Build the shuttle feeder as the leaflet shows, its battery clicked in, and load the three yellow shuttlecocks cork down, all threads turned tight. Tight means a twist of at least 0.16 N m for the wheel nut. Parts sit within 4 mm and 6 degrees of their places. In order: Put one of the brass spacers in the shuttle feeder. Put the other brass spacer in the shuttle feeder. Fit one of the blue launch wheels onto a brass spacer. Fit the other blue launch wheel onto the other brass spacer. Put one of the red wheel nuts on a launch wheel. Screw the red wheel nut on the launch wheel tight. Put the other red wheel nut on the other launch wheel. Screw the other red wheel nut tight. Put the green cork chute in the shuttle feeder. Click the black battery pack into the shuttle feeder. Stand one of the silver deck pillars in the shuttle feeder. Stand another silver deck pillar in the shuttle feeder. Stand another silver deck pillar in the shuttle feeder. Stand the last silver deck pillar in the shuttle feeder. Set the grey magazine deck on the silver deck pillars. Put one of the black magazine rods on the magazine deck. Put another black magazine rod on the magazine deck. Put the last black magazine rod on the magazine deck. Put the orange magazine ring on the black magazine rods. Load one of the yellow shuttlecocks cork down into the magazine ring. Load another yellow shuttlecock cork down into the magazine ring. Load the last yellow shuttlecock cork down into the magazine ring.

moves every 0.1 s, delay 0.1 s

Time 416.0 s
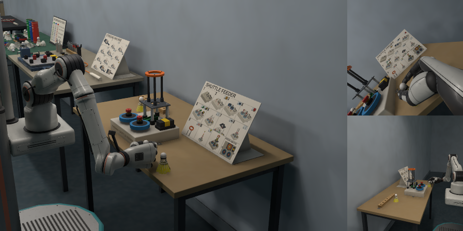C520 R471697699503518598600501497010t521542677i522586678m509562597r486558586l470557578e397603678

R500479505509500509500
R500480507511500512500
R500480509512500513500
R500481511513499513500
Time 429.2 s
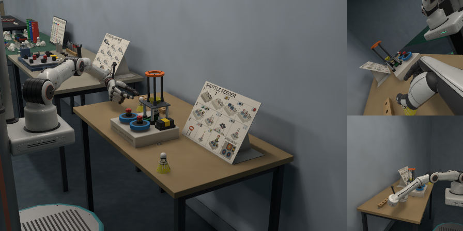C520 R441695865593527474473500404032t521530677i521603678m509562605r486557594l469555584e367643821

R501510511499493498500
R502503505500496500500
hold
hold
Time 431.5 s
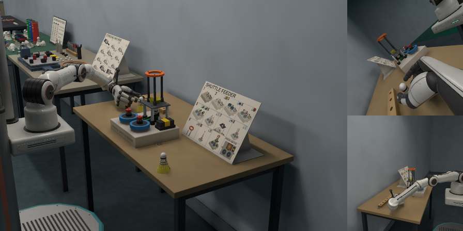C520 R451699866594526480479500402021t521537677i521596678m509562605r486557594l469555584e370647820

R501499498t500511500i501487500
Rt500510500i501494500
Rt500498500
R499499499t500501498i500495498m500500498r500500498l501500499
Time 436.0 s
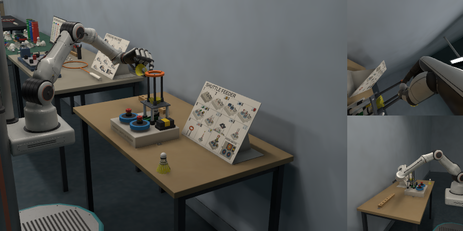C520 R468644818531542415572431493010t521543677i522585679m509562598r486558587l469556579e377588792

R506487483486501511500
R506488483486501512500
R506487483486501512500
R506486482486502511500
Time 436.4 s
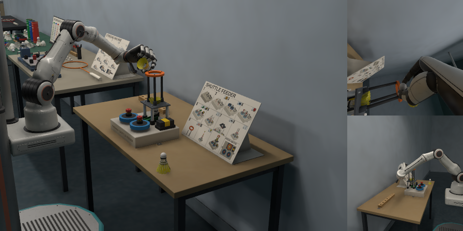C520 R470638811524527407583445505010t523543677i522585679m509563597r486559586l470557578e378585789

R505487482486502511500
R506488483486501511500
R506488482487501511500
R505489481487502512500
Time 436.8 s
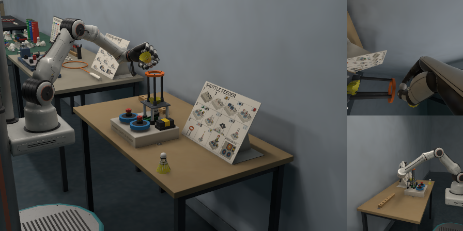C520 R473631803518510402591462513010t523543677i522585679m509563597r486559586l470557578e379583785

R505489481486502512500
R506489480486502511500
R506490480486502511500t499505499
R506493479486502511500
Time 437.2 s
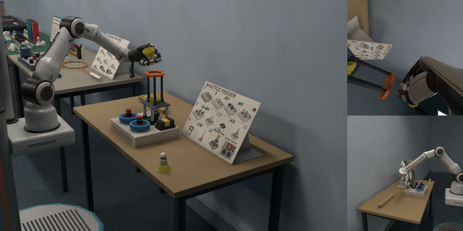C520 R475626795514491401597482516010t523543677i522585679m509563597r486559586l470557578e380580781

R505498480488502510500
R505503481490502508500
R504509486494501505500
R502514491497501503500
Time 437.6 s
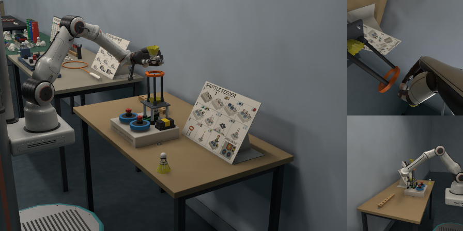C520 R478625788514476404599498515010t521543677i522585679m509563597r486559586l470557578e381580779

R500513495
R499509498
R499504499
hold
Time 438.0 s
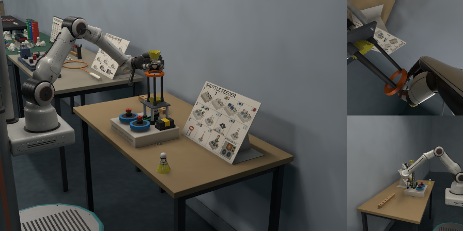C520 R478630786513474404599500514010t521543677i522585679m509563597r486559586l470557578e383581780

hold
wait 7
R499500499
hold
hold
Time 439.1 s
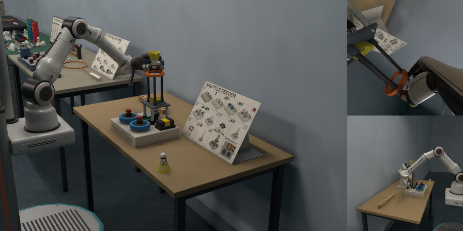C520 R478631786513475404599500514010t521543677i522585679m509563597r486559586l470557578e383581780

hold
R499500499t500503499i500498499
R498501499t501500500i500499500
Rt500499500i500501500
R499500499t500498500i500502500
Rt500498500i500503500
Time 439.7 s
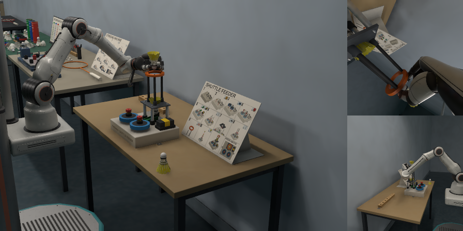C520 R478631786514475404599500514012t522541677i522586679m509563597r486559586l470557578e383581780

Rt500497500i500503500
Rt500493500i499510500m500500503r500500503l500499502
Rt500488500i499514500m500499505r500498504
Rt500485500i499517500m500498505r500498505l500500504
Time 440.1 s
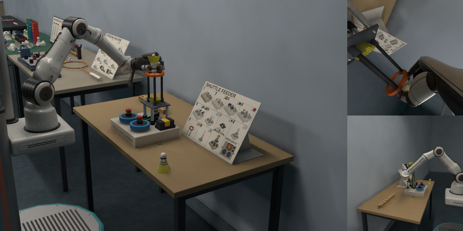C520 R478631787513475404599500514017t522538677i522590679m509563598r486559587l470557578e383581780

Rt500483500i500517500m500499504r500499504l500500502
Ri500513499m499500503l500500502
Rt500495499i500507499r500500502l500500502
Rm500501502l500500502
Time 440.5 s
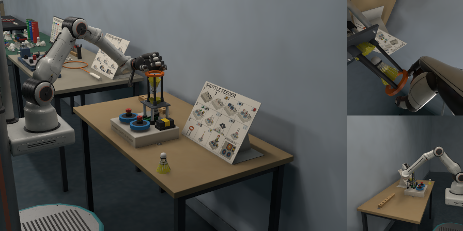C520 R478631787513475404599500514048t521518677i521613678m509561604r486557592l469557582e383581780

Rt500501500
Rl501499501
R499496501499500501500
R498492503498500502500t500502500i500498500l501499501
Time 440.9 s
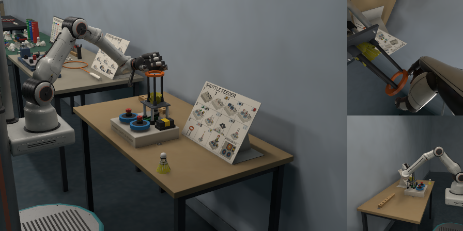C520 R478631787514474404599501514048t521519677i521614678m509562606r486557593l470556584e382581780

R496485501496501505500t500508500i500493500
R494479495494502508500t500501500i500499500
R492474483492502512500t500504500i500497500m500500498r499501498l500500498
R492472471490502514500t500502500i500497500m499500500r499500500l500500501
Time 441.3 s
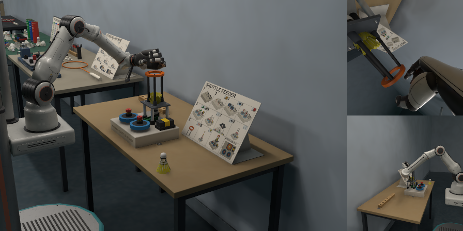C520 R476622785515467407598514511043t521522677i521611678m509562605r486557593l470555584e379577776

R492474463489502515500t500505500l500500501
R493478460489502515500t500505500i500495500m500500501
R494482460489503514500t500505500i500496500
R496486460489503514500i500497500m500500499l500500499
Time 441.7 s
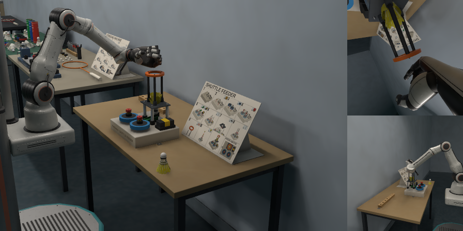C520 R473612769521455413593537504034t522528677i522605678m509562605r486557593l470555585e371568763

R497491462489502515500t500501500i499500500m500500501l501500500
R497494464489502515500t500502500i500498500m500499500
R498497466489502514500t500504500i500496500m500500497r500501497l501501497
R499500467489502514500t500500499i500499500m500501500r500500501l501500500
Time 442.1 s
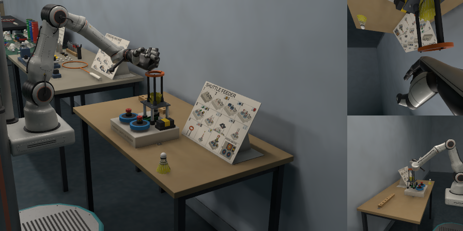C520 R473609754530446422582556493030t521531677i522603678m509561604r486557593l470556584e365563753

R500503469489502514500t500499500m500501501r500500501l500500501
R500506470489502514500i500501500
R500509472489502515500m500500501
R501510474489501515500
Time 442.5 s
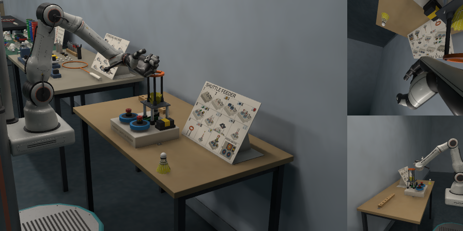C520 R474611741540440431568570479032t521530677i522604678m509562605r486557594l470556585e362561748

R501512475489501514500
R501514475489501514500
R501516476488502515500
R501518478488502515500
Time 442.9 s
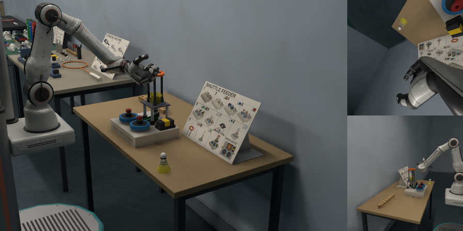C520 R475617731553438442551578464032t521530677i522604678m509562605r486557594l470556585e362561745

R502520479489501515500
R502521479489501515500
R501522479489501515500
R501523480489501515500
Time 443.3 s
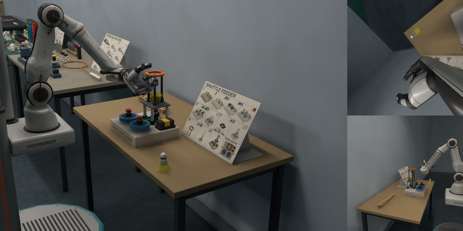C520 R477627723565441452533579449032t521530677i522604678m509562605r486557594l470556585e366562745

R501524480489502515500
R500525480490502515500
R500525481490501515500
R500525481489501515500
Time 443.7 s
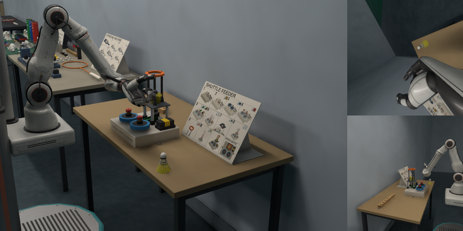C520 R479638715577450460515574435032t521530677i522604678m509562605r486557594l470556585e372564745

R500527481489501516500
R500527481490501516500
R499527480490502515500
R499528481490502515500
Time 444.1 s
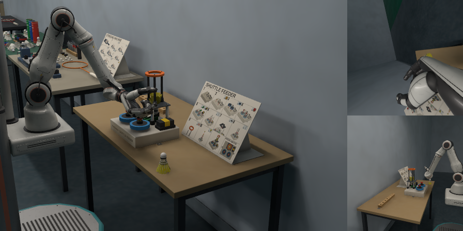C520 R480650707586462466497563423032t521530677i522604678m509562605r486557594l470556585e380567744

R498529481491502516500
R498529480491501516500
R498529479490501516500
R498529480490501516500
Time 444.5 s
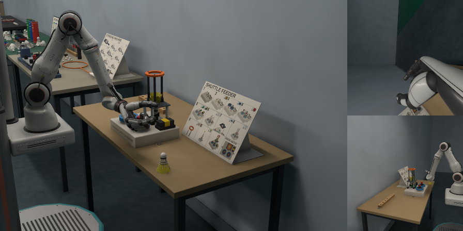C520 R480664698593479470483548414032t521530677i522604678m509562605r486557594l470556585e389571742

R498529480491502517500
R497528479491502517500
R497528478491502516500
R497528478492502516500
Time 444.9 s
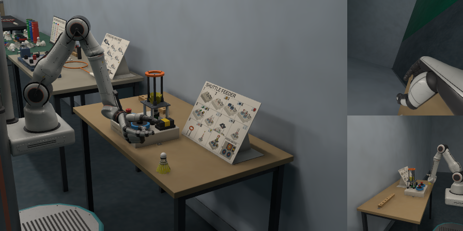C520 R479677690595496470472531409032t521530677i522604678m509562605r486557594l470556585e396575739

R498528477492502517500
R498528477492502517500
R500525479493502516500
R502522482493502515500
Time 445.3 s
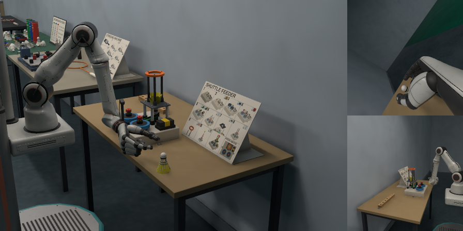C520 R479692679593517466465509407032t521530677i522604678m509562605r486557594l470556585e405583733

R503516487495501511500
R503510492498501506500
R502504496499501503500
hold
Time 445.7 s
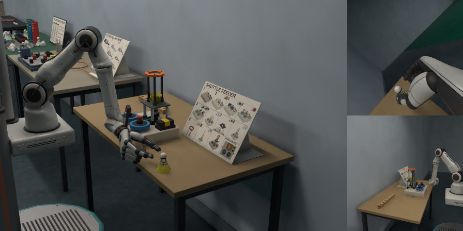C520 R480697675590526464463500407032t521530677i522604678m509562605r486557594l470556585e408586730

hold
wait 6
R499499501
R499499502
hold
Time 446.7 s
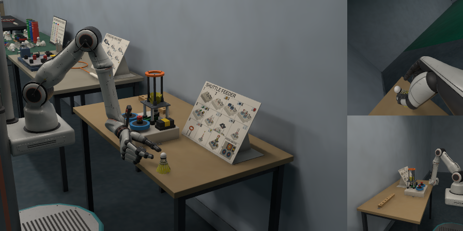C520 R480697675590526464463500407032t521530677i522604678m509562605r486557594l470556585e408586731

hold
R500500500
hold
R502500499
R504500499
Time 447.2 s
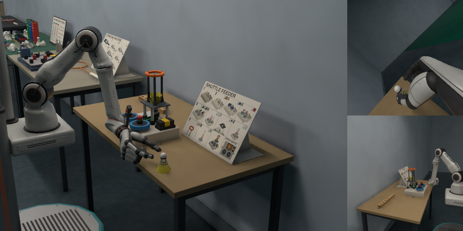C520 R480697675590526464463500407032t521530677i522604678m509562605r486557594l470556585e408586731

R510501497
R515502495
R516503494
R514503494t500502500i500499500
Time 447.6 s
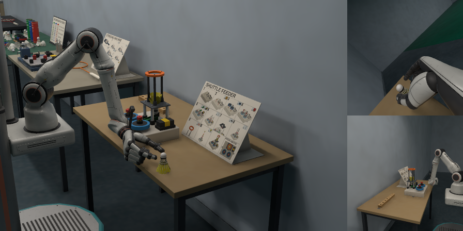C520 R486698673590526464463500407032t521530677i522604678m509562605r486557594l470556585e410588730

R510502496500499500500t500508500i500493500
R505502498t500513500i500489500
R502500499t500512500i500488500
Rt500511500i500488500
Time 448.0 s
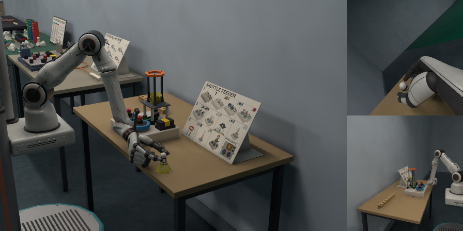C520 R490700672590526465463500407018t521540677i522596678m509562605r486557594l470556585e412590728

Rt500509500i501488500
Rt500502499i500496499m500500499r500500499l501500499
Rt500502498m500500496r500501496l501500496
Rm500499495r500500496
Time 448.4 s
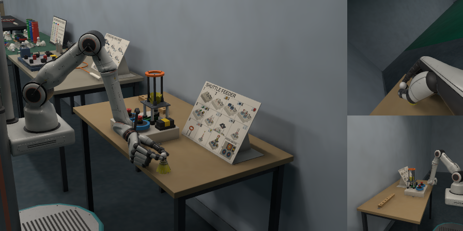C520 R490700672590526465463500407009t521545677i522588678m509562605r486557593l470556584e412590728

Rt500506499i500497499m500500495r500500496l501500496
Rm500500496r500501496l500501497
hold
hold
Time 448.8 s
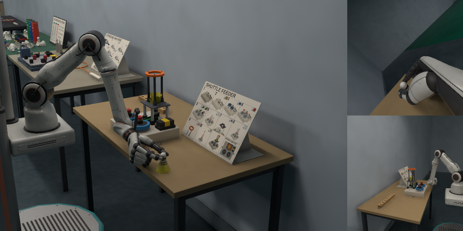C520 R490700672590526465463500407008t521546677i522589678m509562599r486557588l470556580e412590728

R499495500
R499491500500500499500
R498488501501500496500
R498486503502500493500
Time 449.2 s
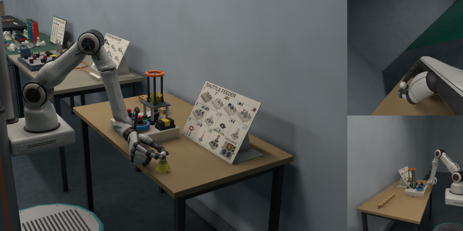C520 R490698672590526465463500407008t521546677i522589678m509562598r486558587l469557579e411589729

R497485506503500488500
R496486509504500485500
R495485513505499483500
R494482516506499482500
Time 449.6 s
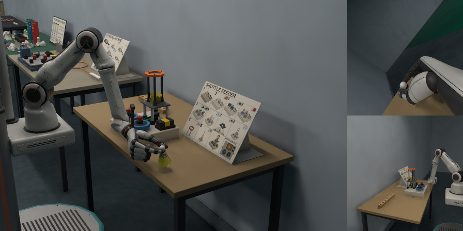C520 R489691675593510466465512407008t521546677i522589678m509562598r486558587l469557579e409587731

R493479518506499483500
R493475520507498483500
R492473521507498483500
R492473522507499483500
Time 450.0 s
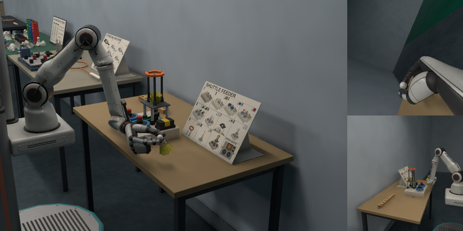C520 R486680683594489468472530409008t521546677i522589678m509562598r486558587l469557579e405582736

R492472522508499483500
R493470522508498483500
R492470522508498483500
R492470521508498483500
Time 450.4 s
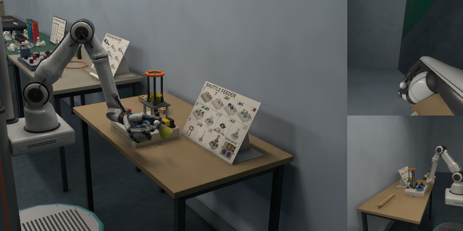C520 R483668691590473467481545413008t521546677i522589678m509562598r486558587l469557579e399578740

R493471521508498483500
R494471521508498483500
R494471521509499484500
R494471521509499484500
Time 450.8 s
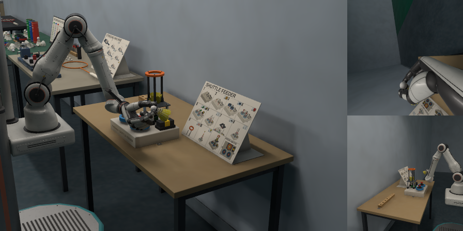C520 R479653702581454463499561421008t521546677i522589678m509562598r486558587l469557579e388571745

R494471520509498484500
R495472520509498484500
R495473520509498484500
R495474519509498484500
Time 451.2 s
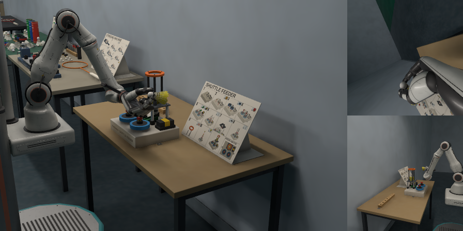C520 R475641711570442457516571431008t521546677i522589678m509562598r486558587l469557579e379567747

R496474519509499484500
R497474520509499484500
R497476520509498484500
R497477519510498484500
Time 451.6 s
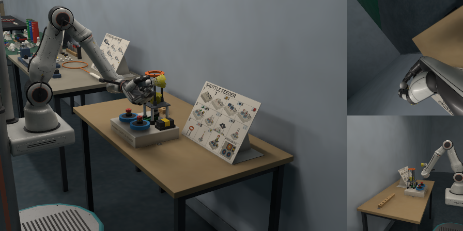C520 R473629719556435449534574442008t521546677i522589678m509562598r486558587l469557579e373564748

R497477520510498485500
R498478521510498485500
R498480520510499484500
R499481520510499484500
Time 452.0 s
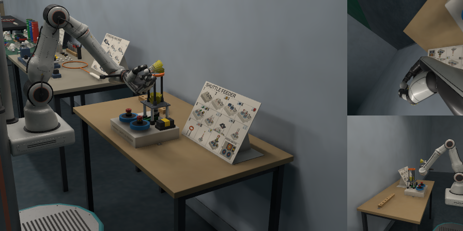C520 R471621726544433441550573454008t521546677i522589678m509562598r486558587l469557579e369563749

R500482522510498485500
R500483523509498485500
R501485523510498485500
R502487524510498485500
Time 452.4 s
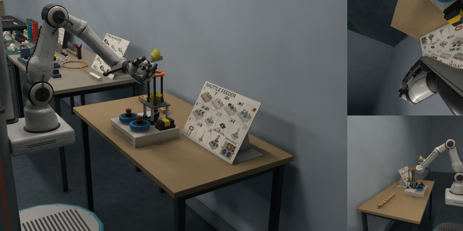C520 R470613736530435431567566467008t521546677i522589678m509562598r486558587l469557579e368563751

R502488525510499485500
R502490526510499485500
R503493529510498485500
R504495531509498485500
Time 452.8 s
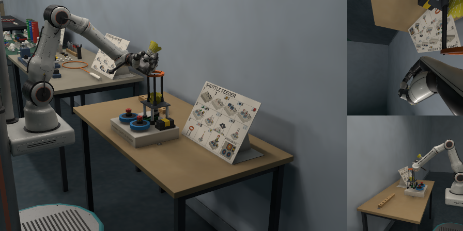C520 R471609746518442421581554478008t521546677i522589678m509562598r486558587l469557579e370565755

R506499533509498485500
R507502535510498484500
R508507538510499484500
R508511539509499485500
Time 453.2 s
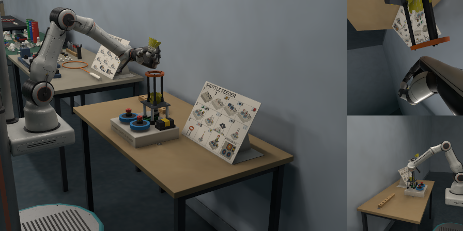C520 R473609763506454411593534489008t521546677i522589678m509562598r486558587l469557579e377571766

R509516541508498485500
R509521539508498485500
R508525533508498486500
R506526525507498487500
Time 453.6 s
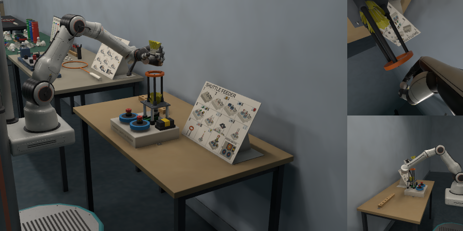C520 R477618780499466406599513494008t521546677i522589678m509562598r486558587l469557579e385582779

R503524515505498491500
R502521507503499494500
R501514501502499497500
R500509499
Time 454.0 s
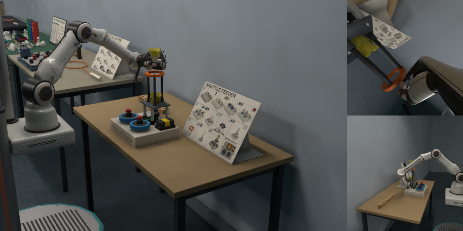C520 R478629787496474404600501496008t521546677i522589678m509562598r486558587l469557579e388588784

R499503498t501504499m500500498r500501499l501500499
hold
hold
hold
